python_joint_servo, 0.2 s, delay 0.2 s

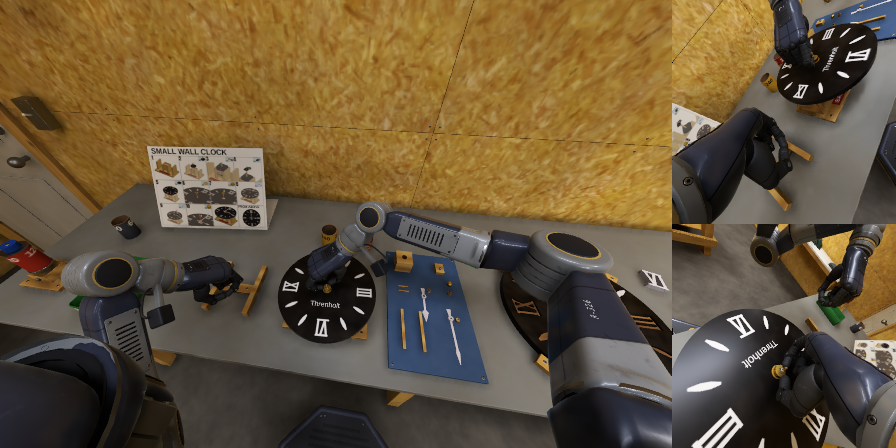R joints 14 80 -94 79 113 -61 -59, 407 83 109, -1 2 -100, -42 91 2, 3, tips 14 34 107, 20 59 108, 6 45 70, -10 42 62, -22 41 56. L joints 87 24 -46 126 60 -113 -36, 331 303 143, 0 0 -100, -82 57 0, 0, tips 17 -40 106, 20 -51 108, 6 -44 68, -10 -41 60, -22 -40 55. Torso joints 650. Base. Camera 115 13 635, 70 10 -70, 15 -99 0
right.servo_j([0.240, 1.401, -1.638, 1.376, 1.976, -1.067, -1.032])
right.gripper.move(0.003)
right.move_thumb(0.014, 0.034, 0.107)
right.move_index(0.020, 0.059, 0.108)
right.move_middle(0.006, 0.045, 0.070)
right.move_ring(-0.010, 0.042, 0.062)
right.move_little(-0.022, 0.041, 0.056)
left.servo_j([1.515, 0.421, -0.807, 2.192, 1.054, -1.970, -0.627])
left.gripper.move(0.000)
left.move_thumb(0.017, -0.040, 0.106)
left.move_index(0.020, -0.051, 0.108)
left.move_middle(0.006, -0.044, 0.068)
left.move_ring(-0.010, -0.041, 0.060)
left.move_little(-0.022, -0.040, 0.055)
torso.move(0.650)
base.move(0.000, 0.000, 0.000)

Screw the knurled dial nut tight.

right.servo_j([0.241, 1.399, -1.641, 1.380, 1.975, -1.066, -1.031])
right.gripper.move(0.010)
right.move_thumb(0.019, 0.031, 0.107)
right.move_index(0.018, 0.065, 0.108)
right.move_middle(0.006, 0.045, 0.069)
right.move_little(-0.022, 0.041, 0.057)
left.gripper.move(0.001)
left.move_thumb(0.018, -0.042, 0.105)
left.move_index(0.020, -0.048, 0.107)
left.move_ring(-0.010, -0.041, 0.059)
left.move_little(-0.021, -0.040, 0.055)
